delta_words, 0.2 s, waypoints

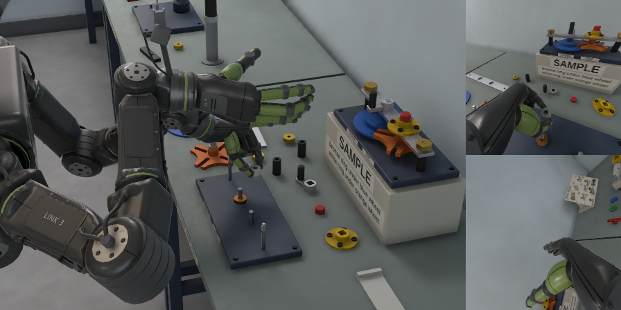R 66 545 1071, 75 -4 66, 65 21 -73, 96, tips 15 -12 123, 21 106 124, 4 106 125, -13 107 122, -28 104 102. L 35 932 1388, 46 82 -33, -59 0 -81, 10, tips 16 -29 124, 15 -64 125, 7 -44 65, -10 -42 58, -21 -41 52. Base. Camera 1027, -1 54 84, 100 1 0

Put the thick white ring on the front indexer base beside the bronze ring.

R right 0 tipaway 0 L left 5 down 5 near 48 cw 4 close 10t500494498i501507498m500500500r500500501l500500501 B500500500
